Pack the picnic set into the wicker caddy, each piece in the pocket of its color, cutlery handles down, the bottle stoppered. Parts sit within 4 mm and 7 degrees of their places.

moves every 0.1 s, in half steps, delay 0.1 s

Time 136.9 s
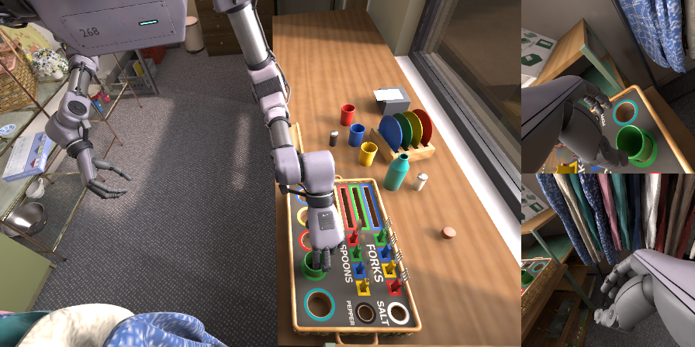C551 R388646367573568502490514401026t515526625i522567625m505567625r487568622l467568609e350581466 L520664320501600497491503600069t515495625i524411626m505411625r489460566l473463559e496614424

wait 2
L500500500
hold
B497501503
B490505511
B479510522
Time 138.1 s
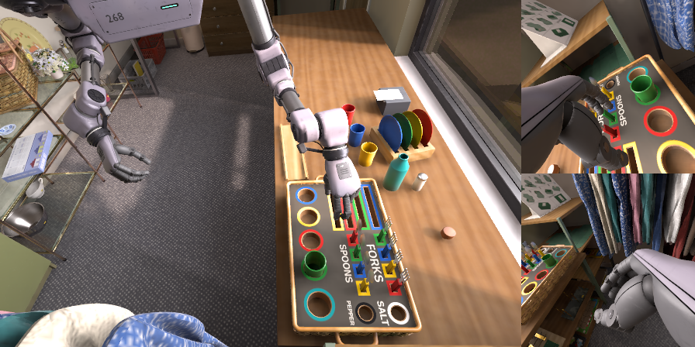C551 R402646387571568515507514401026t515526625i522567625m505567625r487568622l467568609e348581479 L540663364501600497474503597069t515495625i524411626m505411625r489460566l473463559e499614462

B436526567
B437525567
B440524564
B445522559
B450521553
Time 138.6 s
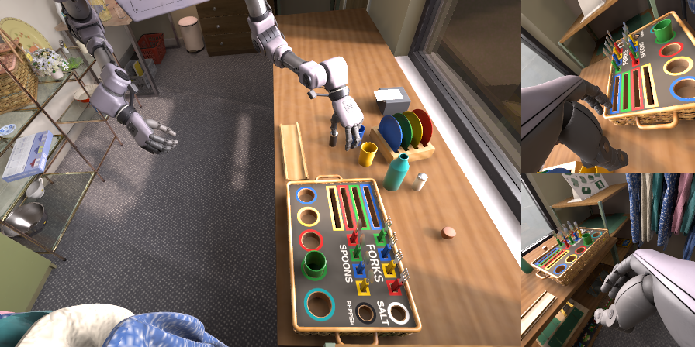C551 R415646418566568531530514406026t515526625i522567625m505567625r487568622l467568609e341581494 L555663428501600497452503588069t515495625i524411626m505411625r489460566l473463559e492614514

B458518545
B467514536
B478509524
B489504511
hold
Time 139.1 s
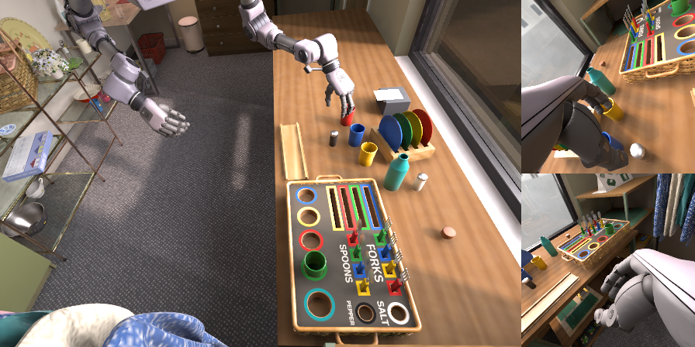C551 R419646434562568538541514410026t515526625i522567625m505567625r487568622l467568609e337581501 L556663460502600497443503582069t515495625i524411626m505411625r489460566l473463559e484614538

hold
hold
hold
hold
hold
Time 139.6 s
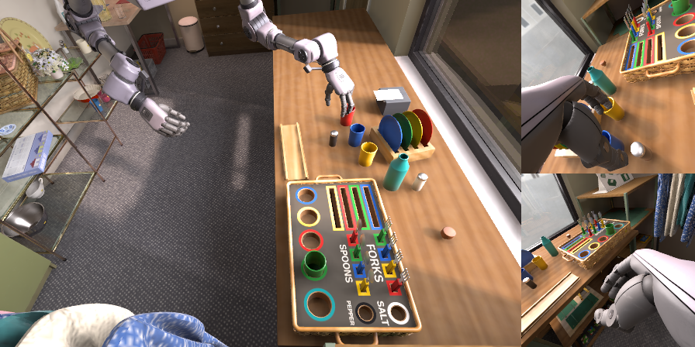C551 R419646434562568538540514410026t515526625i522567625m505567625r487568622l467568609e337581501 L556663459502600498443503582069t515495625i524411626m505411625r489460566l473463559e484614537

L510508513500496500500
L520516530500494500500
L533526548502490500500
L542532561502486502500
L548538570502482502500
